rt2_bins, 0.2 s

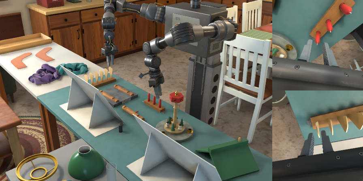R 419 -413 140, 0 0 -100, 100 -3 0, 20. L 448 96 102, -8 19 -98, -92 -40 0, 28. Base. Camera 1530 1144 912, -58 -67 -46, -75 66 -1

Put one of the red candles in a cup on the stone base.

0 128 128 128 128 128 128 209 128 130 117 128 128 128 190 128 128 128
